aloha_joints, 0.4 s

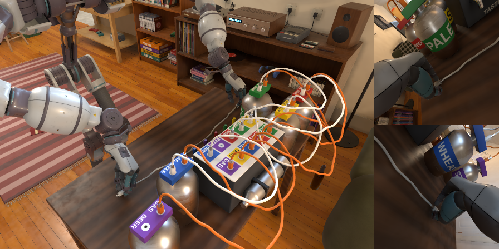R joints 105 49 -121 108 21 -72 84, 694 -307 24, 4 -42 -91, 100 -4 7, 8, tips 21 38 153, 24 78 155, 9 54 85. L joints 106 67 -120 101 25 -35 76, 711 438 32, 9 9 -99, -100 3 -9, 9, tips 21 -37 153, 23 -79 155, 9 -54 93. Torso joints 478. Base. Camera 1249 -584 781, -51 59 -63, 76 65 -1
[1.855, 1.169, -2.086, 1.768, 0.431, -0.605, 1.322, 0.08, 0.021, -0.037, 0.153, 0.023, -0.079, 0.155, 0.009, -0.054, 0.093, 1.838, 0.847, -2.120, 1.890, 0.369, -1.262, 1.468, 0.07, 0.021, 0.038, 0.153, 0.024, 0.078, 0.155, 0.009, 0.054, 0.085, 0.478, 0.000, 0.000, 0.000]

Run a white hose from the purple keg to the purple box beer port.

[1.893, 1.170, -2.087, 1.815, 0.448, -0.712, 1.272, 0.08, 0.022, -0.038, 0.153, 0.023, -0.079, 0.155, 0.009, -0.054, 0.093, 1.862, 0.845, -2.113, 1.916, 0.387, -1.319, 1.431, 0.07, 0.020, 0.038, 0.153, 0.024, 0.079, 0.155, 0.008, 0.054, 0.092, 0.478, 0.000, 0.000, 0.000]
